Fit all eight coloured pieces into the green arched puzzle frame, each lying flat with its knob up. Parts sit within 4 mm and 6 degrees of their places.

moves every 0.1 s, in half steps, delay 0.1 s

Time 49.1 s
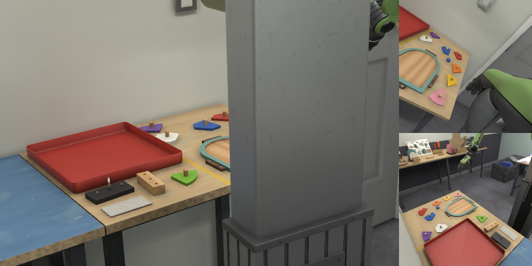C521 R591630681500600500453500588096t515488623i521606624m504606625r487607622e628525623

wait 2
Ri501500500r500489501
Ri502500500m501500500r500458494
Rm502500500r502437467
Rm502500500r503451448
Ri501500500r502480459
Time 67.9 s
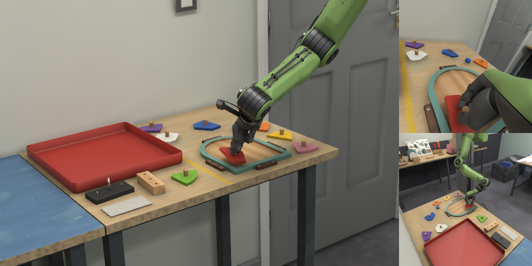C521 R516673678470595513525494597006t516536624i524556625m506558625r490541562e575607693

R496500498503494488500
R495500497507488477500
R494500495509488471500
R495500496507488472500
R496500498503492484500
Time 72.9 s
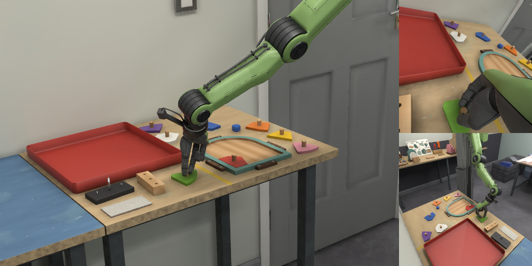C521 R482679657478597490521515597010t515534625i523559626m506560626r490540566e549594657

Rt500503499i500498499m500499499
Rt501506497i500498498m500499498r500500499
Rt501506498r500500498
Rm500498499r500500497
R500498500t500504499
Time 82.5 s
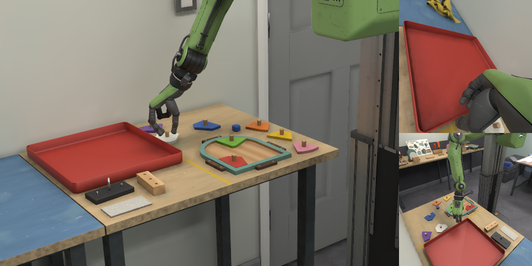C521 R466665700512599498404512527023t515528625i524566626m506566625r490540566e519550698

B560498465
B555498468
B550498471
B543498474
B536499480
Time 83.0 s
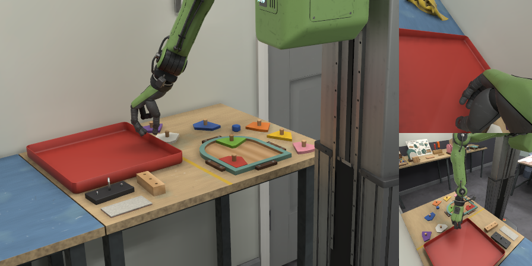C521 R453665701511599496409512539023t515528625i524566626m506566625r490540566e506550692

R501498498 B529499484
B522499488
B514499492
B506499497
B501499493
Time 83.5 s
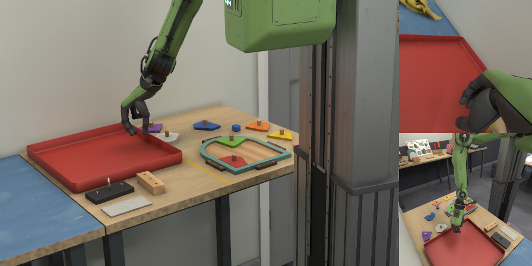C521 R447665701511599496411512544023t515528625i524566626m506566625r490540566e499550689

B499499483
B499499470
R502500501 B500499459
B500499450
R502500501 B500499441
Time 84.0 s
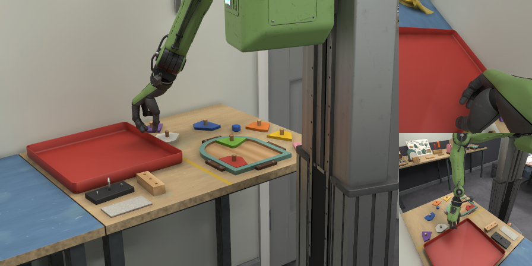C521 R457665708511599495415512551023t515528625i524566626m506566625r490540566e507550692

B500499434
R504500502 B500499428
B500499424
B499499421
B499499420
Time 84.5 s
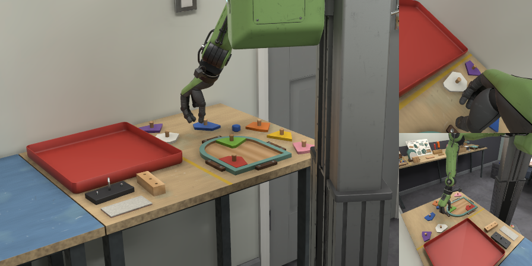C521 R493665725509599492430512570023t515528625i524566626m506566625r490540566e538550697

B499499421
B500499424
B500499428
B499499435
B499499443
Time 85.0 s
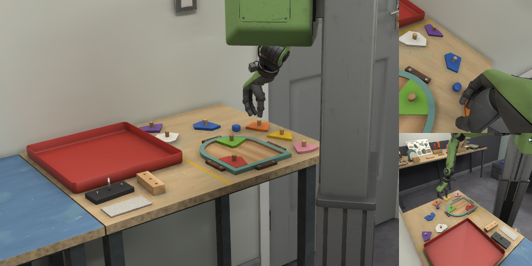C521 R539665733506599490453512587023t515528625i524566626m506566625r490540566e574550693

B499499451
R498498499 B499499461
B499499473
R496498498 B499499484
R496498498
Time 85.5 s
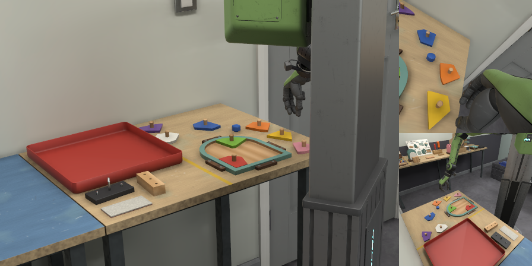C521 R565665731505599489468512594023t515528625i524566626m506566625r490540566e594550686

hold
hold
hold
R496502498504500497500 B500500500
R491502496509500495500
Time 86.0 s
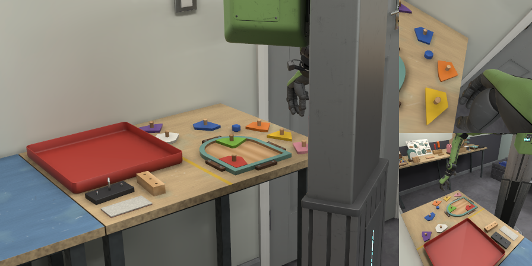C521 R567665731505599489469512594023t515528625i524566626m506566625r490540566e595550686

R484504492515498492500
R476506489521498488500
R468506487525500485500
R459504489525500481500
R456502495519500478500
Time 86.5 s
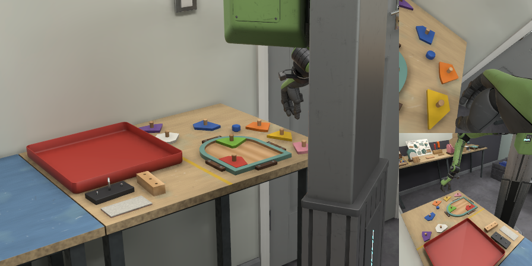C521 R562666729514599504469501595023t515528625i524566626m506566625r490540566e599558680

R459502498514502480500
R471500502507502486500
R479498501504502491500
hold
R496498500501500498500
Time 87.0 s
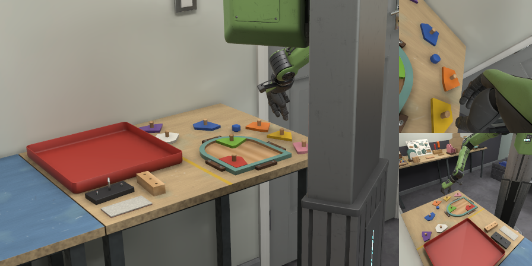C521 R554666729529594514470495595023t515528625i524566626m506566625r490540566e598574672

hold
R500500500
R502502501
R502516501498500499500
R500532500496500500500
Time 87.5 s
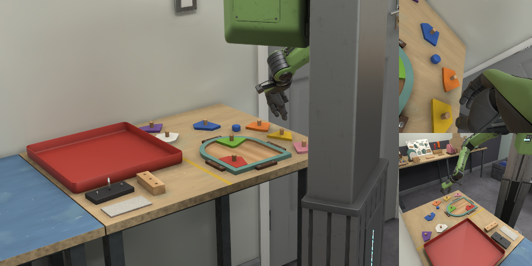C521 R554666729530594514470495595023t515528625i524566626m506566625r490540566e598575672

R499544502494500499500
R499548502494500499500t500506500i500495500m500496500
R497540501t500507500i500494500m500495500
R498526499496500500500t500506500i500494500m500495500
R500512500t500506500i500494500m500495500
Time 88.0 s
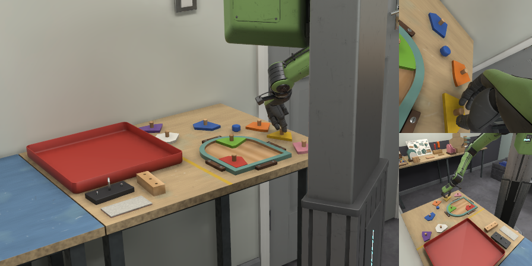C521 R554677729531595510470499595015t515532625i524562626m506563625r490540566e594586666

Rt500505500i500494500m500495500
R500500500500500500500t500501500i500493500m500495500
Rt500504499i500497499m500499500
Rt500507497i499497498m500499498r500500498
Rt500507498r500500497
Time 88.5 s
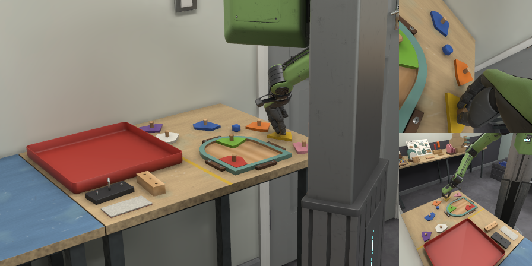C521 R553678729531595510470500595007t515534626i524556627m507558626r490540566e593587665

Ri499498499
Rm500498499r500501498
R500492500
R502478501503500499500
R497462496503496499500
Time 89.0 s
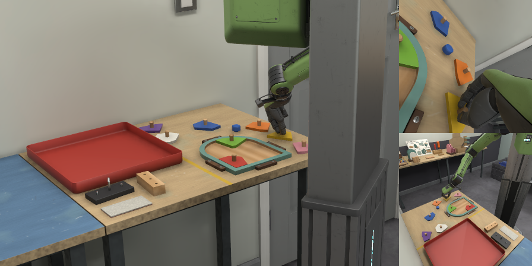C521 R553678729531595510470500595007t515536625i524557626m507559625r490541562e594587665

R490446489503488499500
R478444476501478498500
R467456462497468496500
R462472453494464495500
R462484449493464497500
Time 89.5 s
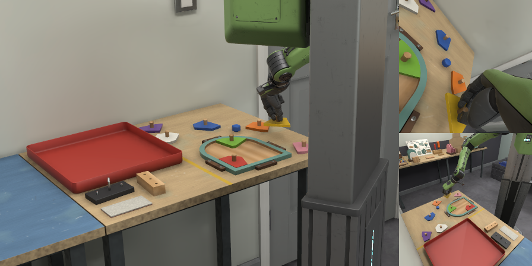C521 R549666725530594516456499590007t515536625i524557626m507559625r490541562e599573672

R463494447493464497500
R466498444492464498500
R467500443492464498500
R468498441494462499500t502505499r500500499
R473498441494462499500
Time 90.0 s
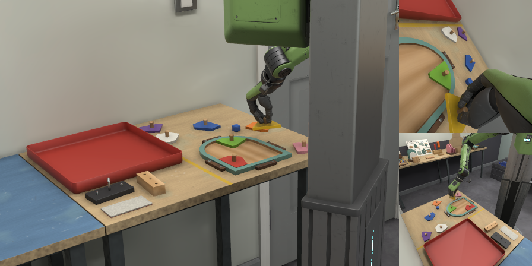C521 R539664711527594520428506570007t515536625i524557626m507559625r490541562e601570672

R475500440496464500500
R476500438496464500500
R479500437496462503500
R483502437498462504500
R486506436498464504500
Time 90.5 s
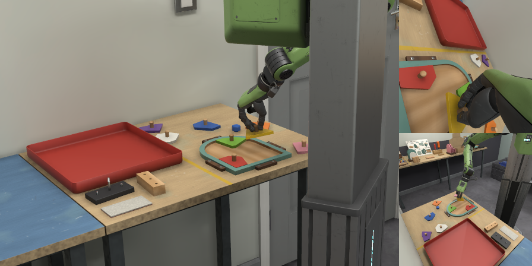C521 R531664696519595524409508540007t516536625i524558626m507559625r490541561e604571668

R494518442499468506500
R503534451501474507500
R508540468504484506500
R504536486505494504500
R501524498
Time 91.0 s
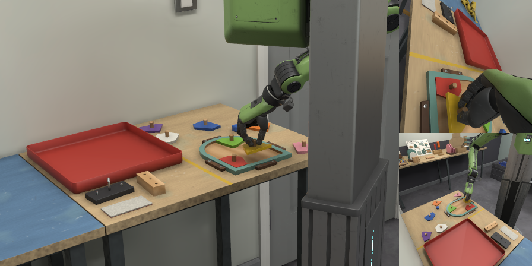C521 R530670682508595529401503515007t516536625i524558626m507559625r490541561e608579656

hold
hold
R500500500
hold
R501502498499498502500
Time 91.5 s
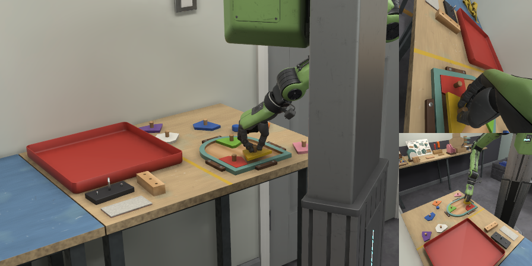C521 R530673682507595530401502515007t516536625i524558626m507559625r490541561e608582652

R503504499499494506500
R503508499499494506500
R501510498
R500512496502500501500
R498514495502500501500
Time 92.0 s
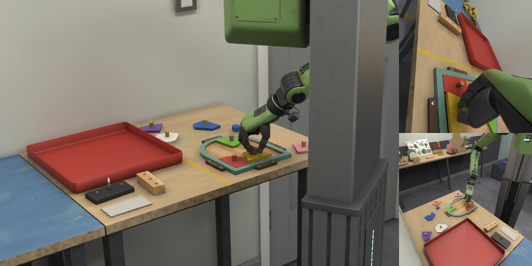C521 R530675682502595530401499512007t516536625i524558626m507559625r490541561e608583651

R497512496502500501500
R499508497502500501500
R500504500t500503499i500498499m500499500
Rt500499500i500501500m500499500
Rt500498500i500502500m500501500
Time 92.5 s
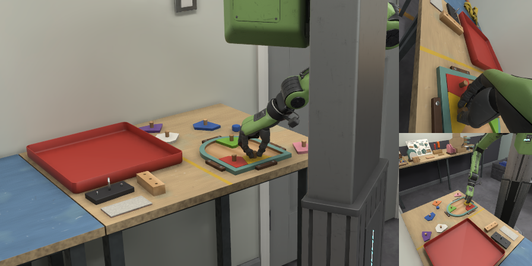C521 R530677681502595532401498512007t516536625i524558626m507559625r490541561e607586648

Rt500497500i500503500m500503500
Rt500496500i500504500m500504500
Rt500496500i500504500m500504500
Rm500501500
Rm500498500
hold
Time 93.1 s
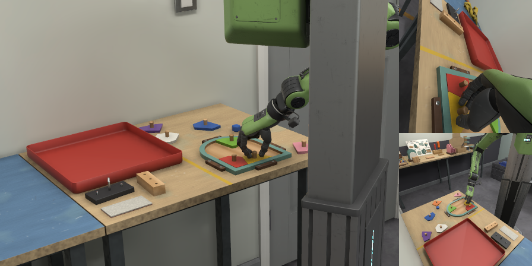C521 R530677681502595532401498512018t515531625i524563626m507563625r490541561e607586648

hold
R498486499499500497500t500496500i500504500m500504500r500500502
R499470502497500496500t500497500i500503500r500499503
R506456510493498497500r500499503
R516452523488496497500r500500503
R533464542479494497500r500500502
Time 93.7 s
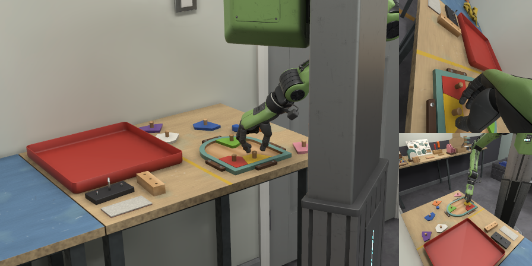C521 R530672682504596529401500512023t515528625i524566626m507566625r490540564e608579654

R550484559472494498500
R566498566470494499500
R578500565471496500500
R586500556475500501500
R591498545479500501500
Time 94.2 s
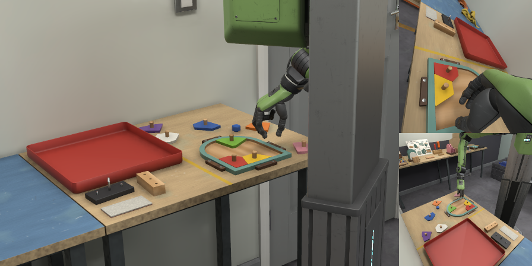C521 R545668695504600506400504506023t515528625i524566626m507566625r490540566e601556679

R585496531483500499500
R571494522487500499500
R551494513492500498500
R532496506494500499500
R514496502
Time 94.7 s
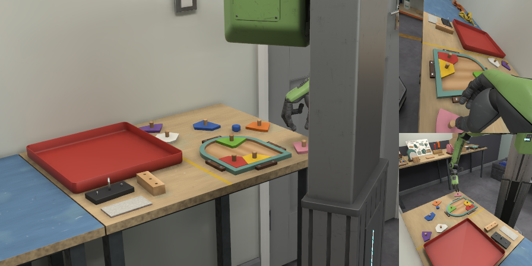C521 R565666703503600492400504506023t515528625i524566626m507566625r490540566e601553680

R504498500
hold
hold
hold
hold
R498506499504502495500
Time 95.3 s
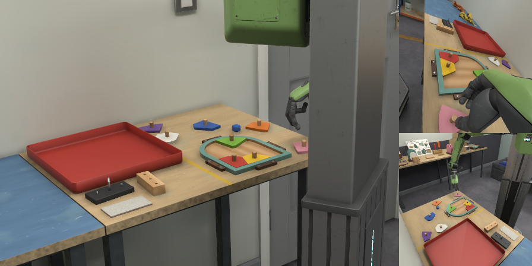C521 R567666703504599490400504505023t515528625i524566626m507566625r490540566e601553680

R496512498509502491500
R493518497515502487500
R493520497519502483500
R496524494525502481500
R499526493527502484500
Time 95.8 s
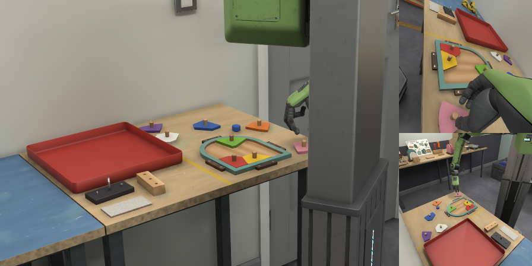C521 R566670703513599500401513508023t515528625i524566626m507566625r490540566e601553680

R503528495524502496500
R504532495520500505500t500506500i499494500m500495500
R502530496514500507500t500507500
R499522497508500506500t500507500i500493500m500494500
Rt500507500i500493500m500494500
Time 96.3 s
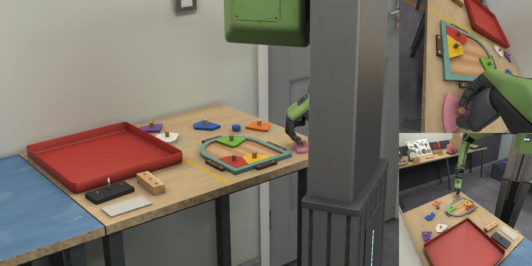C521 R567677702517597519402515512015t515532625i524562626m507562626r490540566e607562670

R500504500502500501500t499506500i500493500m500494500
Rt500502499i500498499m500494499
Rt500507498i499497499m499499499r500500499
Rt500508497r500500498
Rr500500497
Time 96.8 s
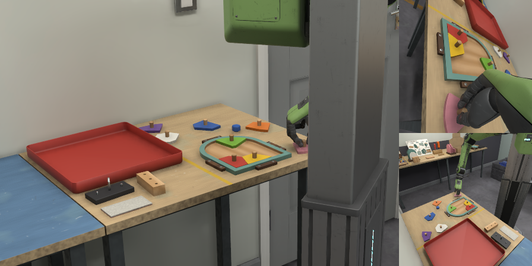C521 R567679702516596521402513513007t515534626i524557626m507557626r490540566e608564668

R502498501498500499500i500498499
R504490502495500496500
R502480501492498494500m500498499r500501498
R484466510488500492500
R465456523489502490500
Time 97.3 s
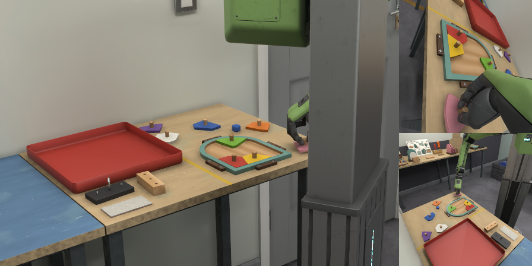C521 R567676702517597518402516512006t515536625i524557626m506558626r490540562e607561671

R437454539493504492500
R422456549498508499500
R417462549503516504500
R426466540506526505500
R444478525507532508500
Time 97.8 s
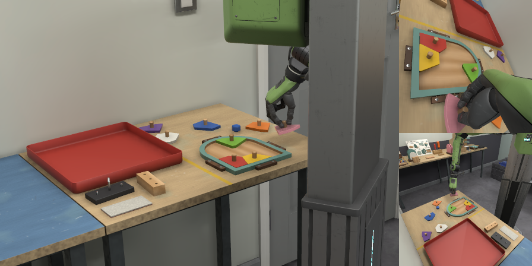C521 R552665713522597512404520518006t515536625i524557626m506558626r490541561e593549687

R462490511508536511500t502505499i499496499
R476500500510536511500
R483504494509536509500
R486508491509536509500
R486510491507536508500
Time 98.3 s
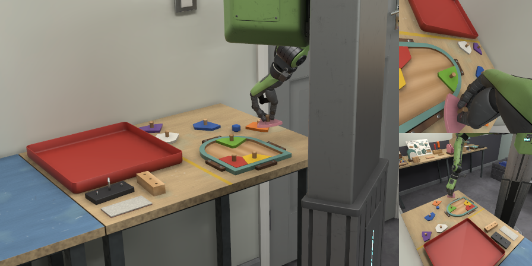C521 R542663716518597513413510549006t515536625i524557626m506558625r490541561e595554684

R485510491507538508500
R484508492506538507500
R479504492506538507500
R478500494505538504500
R478498494505538504500
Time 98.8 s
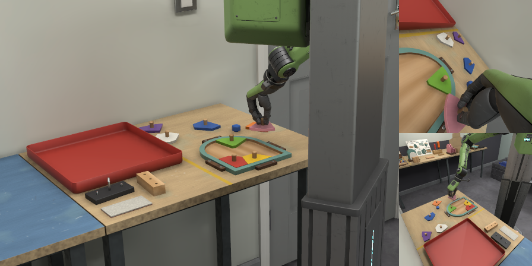C521 R537665714516598513435501576006t515536625i524557626m506558625r490541561e600569673

R478498496503538504500
R477498498501538503500
R477498498501538503500
R477498498499538502500
R476498500499538502500
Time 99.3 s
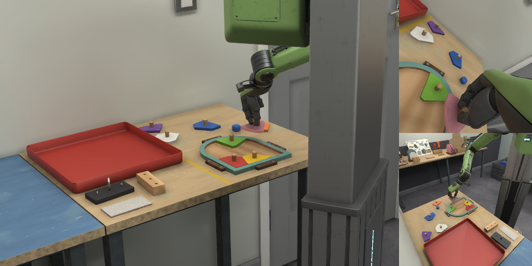C521 R532665712517598509466498594006t515536625i524557626m506558625r490541561e596585665

R478500501497538501500
R478500501497538501500
R477498502496538503500
R475498501495538502500
R476498500496538500500
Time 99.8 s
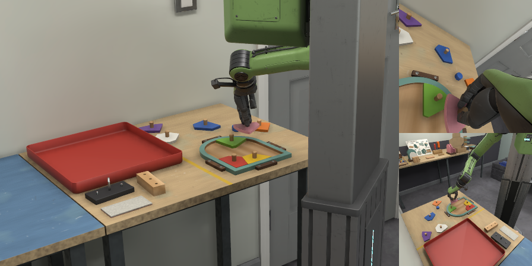C521 R525664712517599500501500600006t515536625i524557626m506558625r490541561e584597661

R476498500496538500500
R475498501496536500500
R475498501496538500500
R474498499496538500500
R474498499496538500500
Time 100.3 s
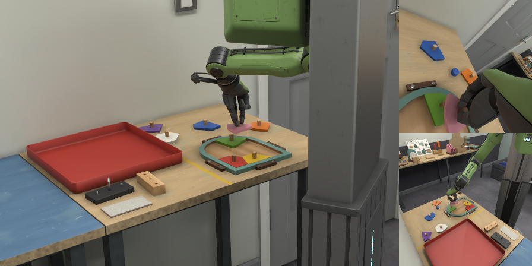C521 R518664712514598489536505593006t515536625i524557626m506558625r490541561e569605660

R475498497494538499500
R473498496495538497500
R473500496496538498500
R471500495496538498500
R471504495496538498500
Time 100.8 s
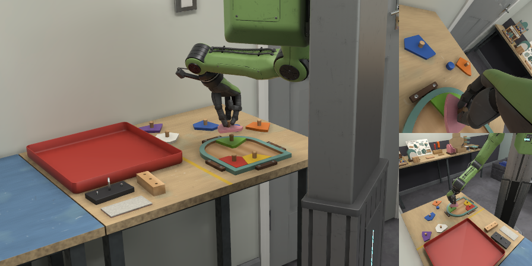C521 R511664711508598480566509574006t515536625i524557626m506558625r490541561e553608661

R469510494496536498500
R475524493496532498500
R481536493498526499500t500505499
R491538496497514501500
R499530497499504502500
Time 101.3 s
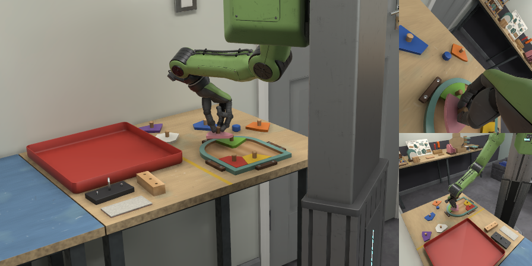C521 R504669709502597475586511550006t515536625i524557626m506558625r490541561e538607662

R501518498
hold
hold
hold
R499502502502502501500
